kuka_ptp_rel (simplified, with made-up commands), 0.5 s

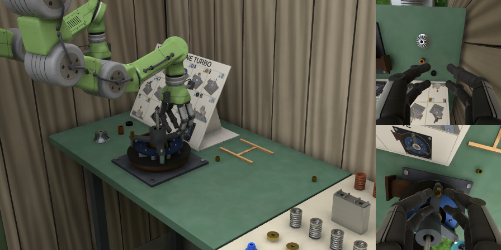R joints -17 8 42 46 140 118 -127, 544 -57 103, 0 0 -100, 25 -97 0, 20, tips 19 -17 147, 18 18 146, -18 18 146, -18 -17 146. L joints 14 -20 78 47 131 134 28, 480 297 186, 0 0 -100, -2 100 0, 29, tips 19 23 147, 18 -22 147, -18 -23 146, -18 23 147. Torso joints 840. Base. Camera -370 -1286 773, 56 72 -40, 78 -62 -3

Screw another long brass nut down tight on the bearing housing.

R: PTP_REL {A1 0.28, A2 -0.13, A3 0.65, A4 -0.81, A5 0.16, A6 -0.35, A7 -8.02}
R: GRIP(16.3)
R: SET_thumb({thumb_x 0.0, thumb_y 3.1, thumb_z 0.0})
R: SET_index({index_x 0.0, index_y -1.6, index_z 0.0})
R: SET_middle({middle_x 0.0, middle_y -2.0, middle_z 0.1})
R: SET_ring({ring_x 0.0, ring_y 2.3, ring_z -0.1})
L: GRIP(28.8)
